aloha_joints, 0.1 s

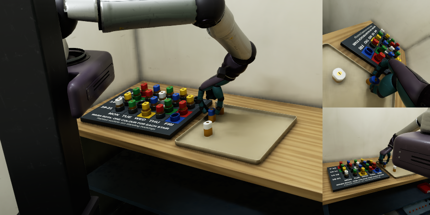R joints 70 93 52 59 -27 60 -108, 487 -300 46, 0 0 -100, 38 93 0, 27, tips 15 26 124, 24 68 125, 6 68 125, -10 40 66, -21 39 60. Torso joints 912. Camera -842 -457 629, 90 22 -39, 20 -98 -9
[1.226, 1.625, 0.904, 1.029, -0.476, 1.051, -1.883, 0.28, 0.015, 0.026, 0.124, 0.024, 0.068, 0.125, 0.006, 0.068, 0.125, -0.010, 0.040, 0.066, -0.021, 0.039, 0.060, 0.912]

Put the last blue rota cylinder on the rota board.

[1.226, 1.625, 0.904, 1.029, -0.476, 1.051, -1.883, 0.20, 0.015, 0.030, 0.124, 0.024, 0.065, 0.125, 0.006, 0.064, 0.125, -0.010, 0.040, 0.066, -0.021, 0.039, 0.059, 0.912]
